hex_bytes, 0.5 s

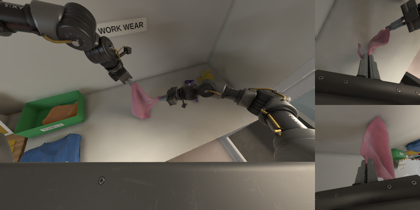R 25 557 428, -75 61 25, -31 1 -95, 3. L -140 384 401, 24 93 26, 61 6 -79, 2. Base. Head 0 56. Camera 746, 0 83 56, 100 0 0

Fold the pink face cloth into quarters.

63D8F369870AB6B704F655A86FD7D76A688AAC1FA9800800800800800
